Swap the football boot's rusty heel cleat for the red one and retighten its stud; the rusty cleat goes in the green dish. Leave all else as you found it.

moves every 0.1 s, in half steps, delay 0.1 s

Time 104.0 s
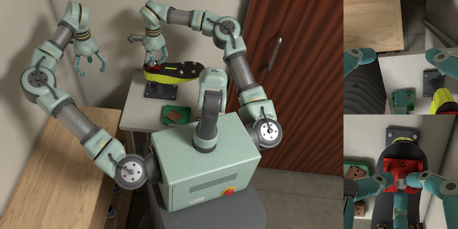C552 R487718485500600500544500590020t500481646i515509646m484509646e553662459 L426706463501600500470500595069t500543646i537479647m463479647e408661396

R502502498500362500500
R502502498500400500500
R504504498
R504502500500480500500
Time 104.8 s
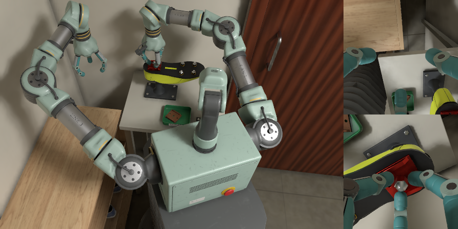C552 R487719485500600499460501592022t500481646i516510647m483510647e553661459 L426706463501600500470500595069t500543646i537479647m463479647e408661396

R504504500t500504500i495497500m504497500
Rt500506500i495497500m505497500
Rt500505500i499500500m500500499
Rt500501500i498499499m502499499
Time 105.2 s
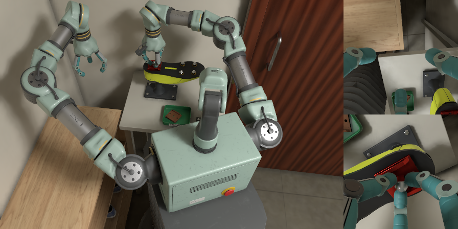C552 R487719485500600499460501592013t500486647i513507647m487507647e553661459 L426706463501600500470500595069t500543646i537479647m463479647e408661396

Rt500510494i486492491m514492492
Rt500519488i474485482m525485483
Rt500525483i467481473m531482475
Ri468482474
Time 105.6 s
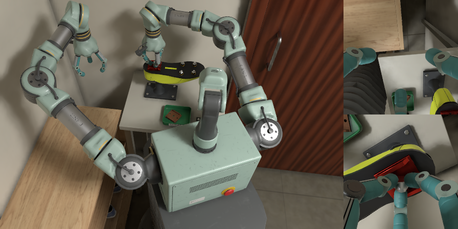C552 R487720485500600500461500592010t500488646i512506646m488507646e553661459 L426706463501600500470500595069t500543646i537479647m463479647e408661396

R504496498500508500500
R504496498500546500500
R504496498500592500500
R504496498500626500500
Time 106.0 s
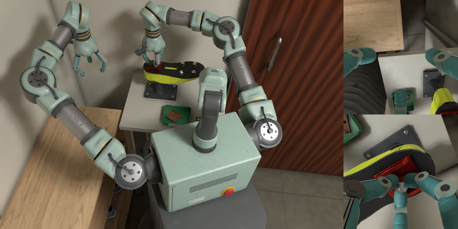C552 R487720485500600499466501594009t500488646i511506646m489507646e553661459 L426706463501600500470500595069t500543646i537479647m463479647e408661396

R504496498500642500500
R504498498500646500500e497514506
R504498498500648500500
R504498498500646500500
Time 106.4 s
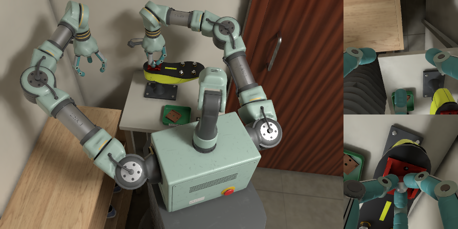C552 R487720485500600499539500592009t500488646i511506646m489507646e553662460 L426706463501600500470500595069t500543646i537479647m463479647e408661396

R504496498500646500500
R506496497500646500500
R506498497500648500500
R506498497500648500500
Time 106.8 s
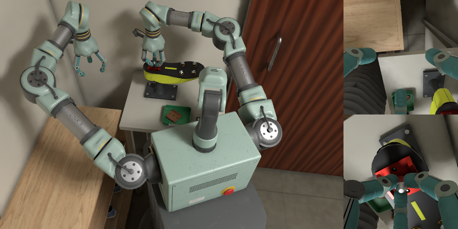C552 R487720486500600500594500534009t500488646i511506646m489506646e553663460 L426706463501600500470500595069t500543646i537479647m463479647e408661396

R504498498500648498500
R504498498500648498500
R504498496500648498500
R504498496500646500500e496516504
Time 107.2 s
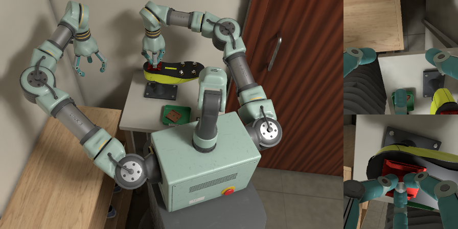C552 R487720486500600500588500453009t500488646i511506646m489506646e553664461 L426706463501600500470500595069t500543646i537479647m463479647e408661396

R504498496500646500500
R504498496500646500500
R504498496500648500500
R504498496500648500500
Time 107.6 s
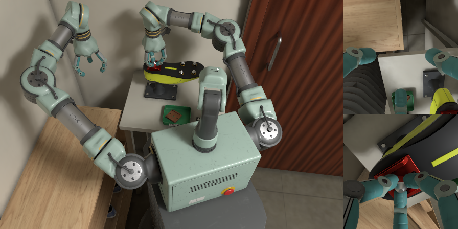C552 R487720486500600500525500403009t500488646i511506646m489506646e553666462 L426706463501600500470500595069t500543646i537479647m463479647e408661396

R504498496500648500500e495520507
R504498496500646500500
R504498496500644500500
R504498496500638500500
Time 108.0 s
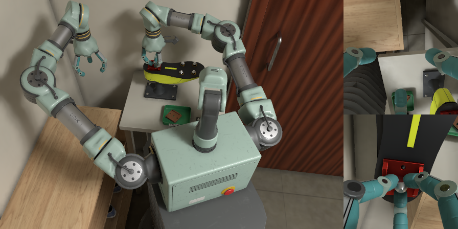C552 R487720486500600500445500416009t500488646i511506646m489506646e554668462 L426706463501600500470500595069t500543646i537479647m463479647e408661396

R504498496500628500500
R504498496500614500500
R504498498500602500500
R504498498498588500500
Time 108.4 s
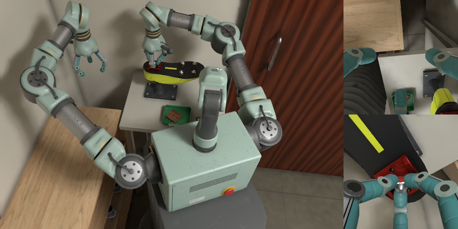C552 R487720486500600500403500475009t500488646i511506646m489506646e554670463 L426706463501600500470500595069t500543646i537479647m463479647e408661396

R504496498498574500500
R502496498500550500500
hold
hold
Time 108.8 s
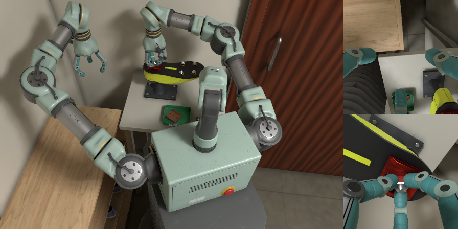C552 R487720486500600499402500520009t500488646i511506646m489507646e553671464 L426706463501600500470500595069t500543646i537479647m463479647e408661396

hold
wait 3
Ri468484475m529483477
R502496496
hold
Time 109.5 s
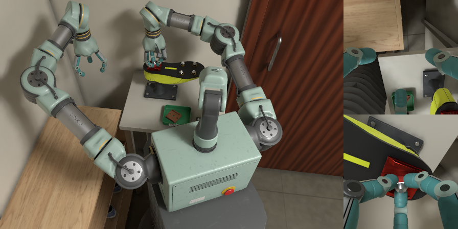C552 R487720486500600500403500524009t500488646i511506646m489506646e553671464 L426706463501600500470500595069t500543646i537479647m463479647e408661396

hold
R502496496500526500500
R502496496500550500500
R502496496500570500500
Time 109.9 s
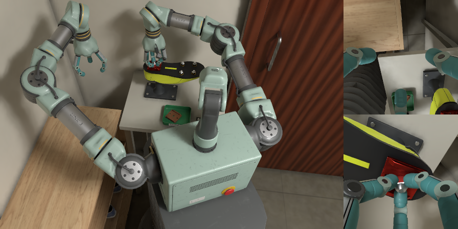C552 R487720485500600500404500529009t500488646i511506646m489506646e553671464 L426706463501600500470500595069t500543646i537479647m463479647e408661396

R502496498500570500500
R502496498500552500500
hold
hold
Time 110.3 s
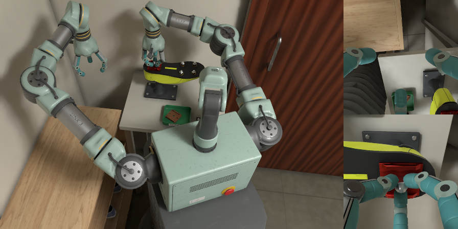C552 R487720485500600500420500560009t500488646i511506646m489506646e553672464 L426706463501600500470500595069t500543646i537479647m463479647e408661396

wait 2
R502492498t500519489i475487483m523487484
R502488498t500507497i491495496m509495496
R502484496t500499500i501500500m499500500
R502482496500494500500t500498500i501501500m498501500
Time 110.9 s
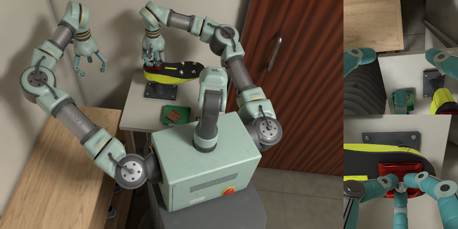C552 R487720486500600500422501562010t500488646i512506647m488507646e553672464 L426706463501600500470500595069t500543646i537479647m463479647e408661396

R502484496500460502500t500498499i502502499m498502499
R504490498500422500500t500497499i503502499m497502499
R504496500500390500500t500494500i506503500m495503500
R504498500500378500500t500497500i503502500m498501500
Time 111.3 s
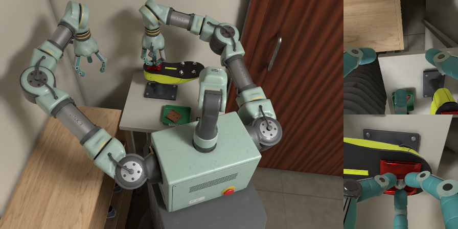C552 R486718485500600500412500548016t500484646i514508646m486508646e553670463 L426706463501600500470500595069t500543646i537479647m463479647e408661396

R502500500500372500500t500498501
R504500498500372502500e498498498
R504500498500372502500
R504502498500372500500
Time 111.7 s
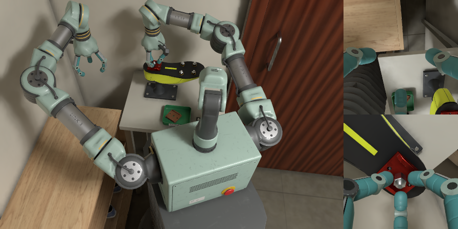C552 R487718485500600500402500480022t500481647i517509646m483510646e553668462 L426706463501600500470500595069t500543646i537479647m463479647e408661396

R504502498500372500500m500500501
R502500498500372500500
R502500498500372500500
R504500498500378500500
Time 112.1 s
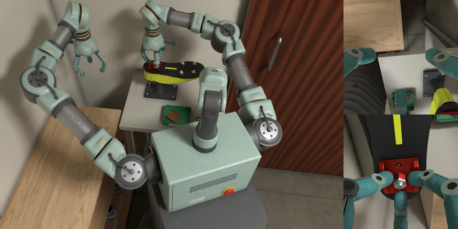C552 R487718485500600500440500420023t500480647i517510646m483510647e553667462 L426706463501600500470500595069t500543646i537479647m463479647e408661396

R504500498500412500500
R504500498500450502500
hold
hold
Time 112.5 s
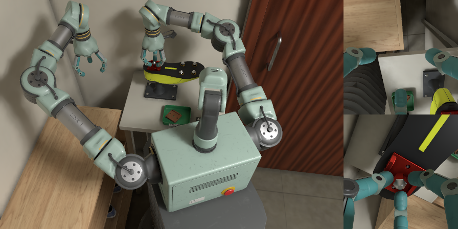C552 R487719485500600500491500400022t500481647i517510646m483510647e553666461 L426706463501600500470500595069t500543646i537479647m463479647e408661396

R502500498500500500500
Rt500504500i497498501m504497500
Rt500505500i496498500m505497499
R504502498t500505500i496498500m505497499
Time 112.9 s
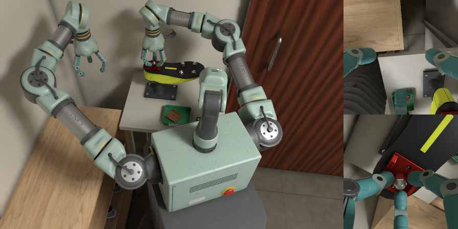C552 R487719485500600500493500400019t500483647i516509647m485509647e553666461 L426706463501600500470500595069t500543646i537479647m463479647e408661396

Rt500501500i495497500m505497500
R504498498m504498500
Rt500502499i499499499m501500499
Rt500512494i488493492m513493492
Rt500522488i476487482m524487482
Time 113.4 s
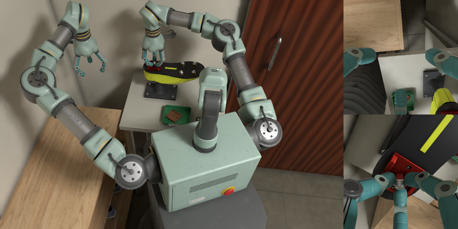C552 R487719485500600500493500400013t500484647i513507647m488506647e553666461 L426706463501600500470500595069t500543646i537479647m463479647e408661396

Rt500527483i470483475m530483474
Rt500520489i476486483m524486482
R504496498500506500500t500517490i479487485m521487485
R504496498500538500500
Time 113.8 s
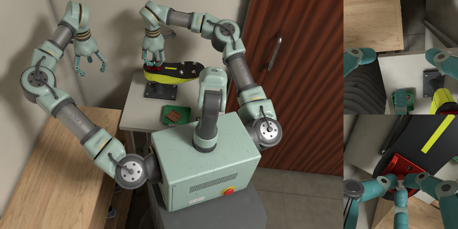C552 R487719485500600500493500400009t500487646i511507646m490506646e553666462 L426706463501600500470500595069t500543646i537479647m463479647e408661396

R504496498500576500500
R504496498500600500500
R504496498500606500500
R504496498500598500500
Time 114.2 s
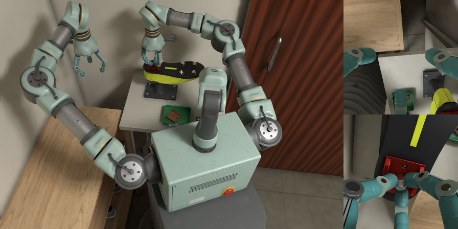C552 R486719486500600500456500410009t500487646i512505646m491507646e553667462 L426706463501600500470500595069t500543646i537479647m463479647e408661396

R504496496500586500500t500520488i474488482m522483482e494518505
R506496495500560500500t500522487i470487479m523481480
Rt500525485i467487475m525479477
hold
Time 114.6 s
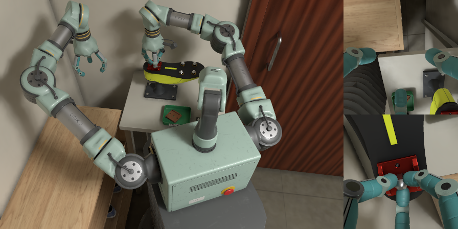C552 R486719486500600500421500439009t500487646i513504646m492508645e553669462 L426706463501600500470500595069t500543646i537479647m463479647e408661396

hold
Rm524478477
hold
R505496493500508500500i466488475m524477477
R505496493500520500500
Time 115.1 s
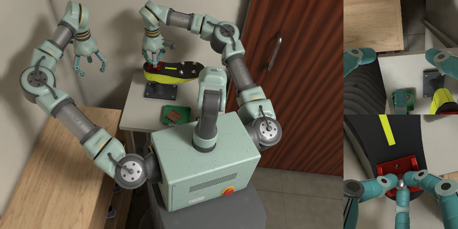C552 R486719486500600500419500441009t500487646i513504646m492508645e553669463 L426706463501600500470500595069t500543646i537479647m463479647e408661396

R505496493500526500500
hold
Rt501524485i466489475m523476476
R503496494498504500500
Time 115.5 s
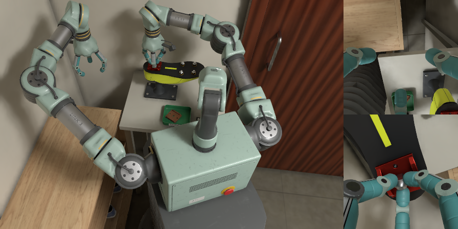C552 R486719486500600500413500450009t500487646i513504646m492508645e553669463 L426706463501600500470500595069t500543646i537479647m463479647e408661396

hold
Rt501524485i465490475m523475477
hold
R505496493500506500500
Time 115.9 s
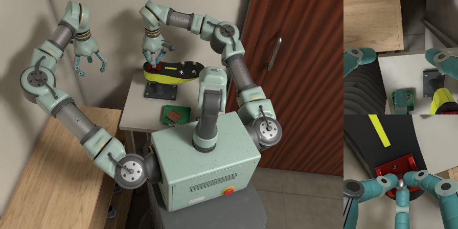C552 R486719486500600500413500451009t500487646i513505646m492508645e553669463 L426706463501600500470500595069t500543646i537479647m463479647e408661396

R505496493500536500500
R505496493500568500500t501524485i465491475m522474476
R504496496500588500500
R504496498500588500500t501524485i469488476m526477475
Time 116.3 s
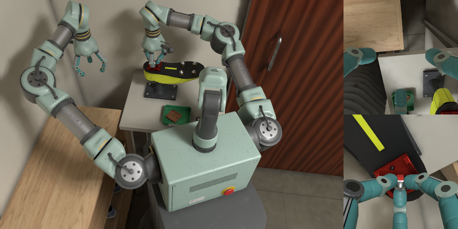C552 R487719485500600500404500471009t500487646i510507645m489505646e553670463 L426706463501600500470500595069t500543646i537479647m463479647e408661396

R504496498500562500500
R504496496500534500500
hold
R504496496
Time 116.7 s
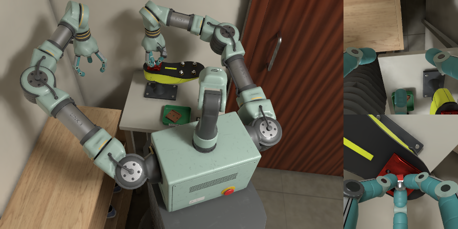C552 R487719486500600500400500503009t500487646i510507646m489506646e553671463 L426706463501600500470500595069t500543646i537479647m463479647e408661396

hold
hold
R504496496500534500500
R504496496500566500500
R504496496500588500500
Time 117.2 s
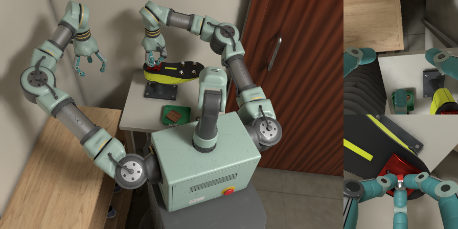C552 R487719486500600500400500507009t500487646i510506646m489506646e553671463 L426706463501600500470500595069t500543646i537479647m463479647e408661396

R504496496500584500500
R504496496498560500500
hold
R501496494t501524485i464492475m522473475
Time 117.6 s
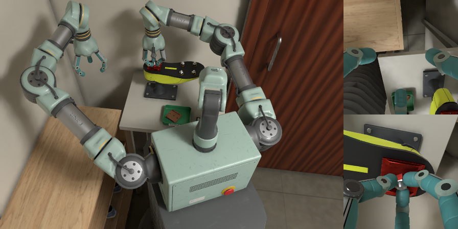C552 R487719486500600500413500549009t500487646i513504646m492508645e553672464 L426706463501600500470500595069t500543646i537479647m463479647e408661396

hold
hold
R501494492t501518490i471491481m520479481
R501490492t500507497i489498495m507492495
R501488492500502500500t500499500i500501500m499500500
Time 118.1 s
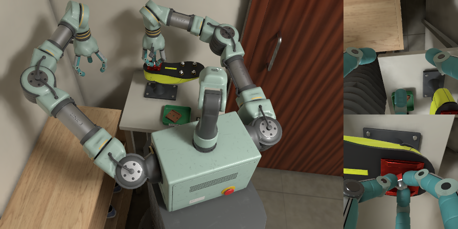C552 R487719486500600499415501553010t500487646i514504646m493509645e553672464 L426706463501600500470500595069t500543646i537479647m463479647e408661396

R501486492500496500500t500498500i501501500m498501500
R501488494500462502500t500497500i502501500m497500500
R502492496500422502500t500496499i504502500m498500499
R502496500500390502500t500495500i504504500m493501500
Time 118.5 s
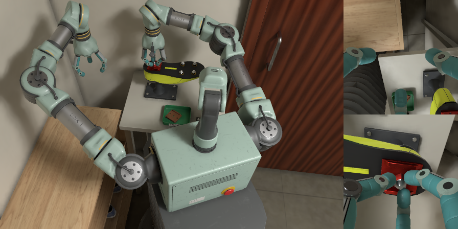C552 R487718485500600499411500545016t500484646i516505646m489511646e553671463 L426706463501600500470500595069t500543646i537479647m463479647e408661396

R502498500500376500500i502504500m493501500
R504498500500374500500i501504501m494500501
R504498500500372500500i499502500m499498500
R504498498500372502500t500503499i494498498m505496498
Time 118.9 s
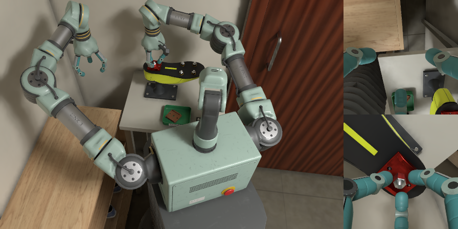C552 R487718485500600499402500479025t500480646i518510647m483511646e553669462 L426706463501600500470500595069t500543646i537479647m463479647e408661396

R504500498500372502500t500501500i499500500m501499500
R504500498500374502500t500503499i495497498m504498498
R504500498500374500500t500499501i502501501m498501501
R502500498500372500500
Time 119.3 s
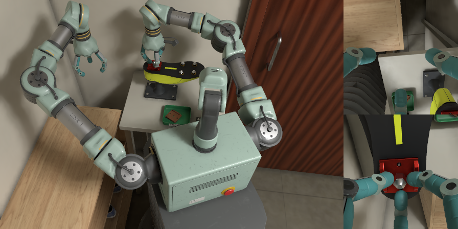C552 R487718485500600499441499420018t500482646i515508645m486509645e553667462 L426706463501600500470500595069t500543646i537479647m463479647e408661396

R502500498500372500500
R502502498500372502500
R504502498500380502500
R504502498500412502500
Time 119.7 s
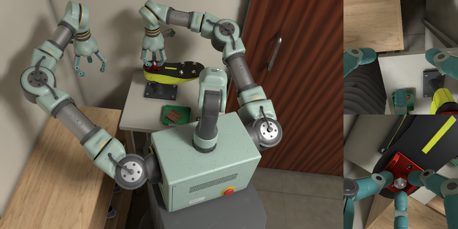C552 R486719485500600499509499400022t500480647i517509646m484510646e553665461 L426706463501600500470500595069t500543646i537479647m463479647e408661396

hold
R502500500500482500500
hold
hold
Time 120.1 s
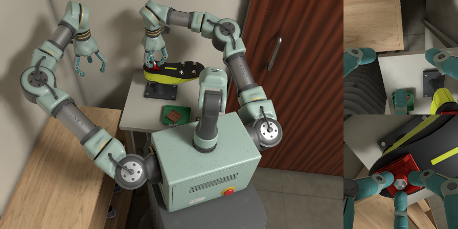C552 R487719485500600499538499407022t500481646i517509646m484510646e553665461 L426706463501600500470500595069t500543646i537479647m463479647e408661396

R504500498t500503500i497498500m503498500
Rt500504500i496498500
Rt500504500i496498500m503498500
Rt500504500i496498500m504498500
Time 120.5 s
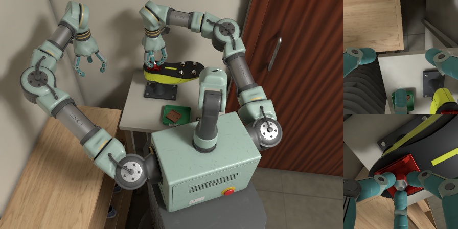C552 R487719485500600499538499407016t500484646i514508647m486508646e553665461 L426706463501600500470500595069t500543646i537479647m463479647e408661396

Rt500499500i496498500
Rt500499500i499500500m504498500
Rt500505498i494496497m505497498
Rt500516493i482490488m517490489
Rt500524486i472484478m526485479
